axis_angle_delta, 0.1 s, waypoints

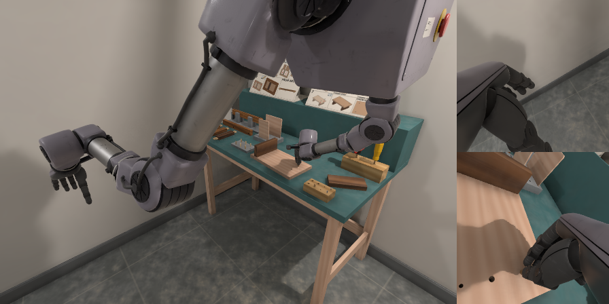R 351 -472 48, 1 -10 -100, 64 -77 8, 0, tips 15 39 124, 21 53 125, 5 52 125, -12 41 60, -27 39 54. L 592 425 239, 0 0 -100, -100 0 0, 96, tips 15 12 123, 26 -105 124, 5 -106 125, -16 -106 122, -40 -102 103. Base. Camera -154 489 669, 65 -60 -47, -70 -72 -4

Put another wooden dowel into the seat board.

right position: 0.0 0.0 -0.1; gripper: 0.5; thumb: 0.0 -0.4 0.0; index: 0.0 0.4 0.0; middle: 0.0 0.4 0.0; ring: 0.0 0.0 0.1; little: 0.0 0.0 0.1
left position: 0.0 0.0 0.1
base: 0.0 0.0 0.0
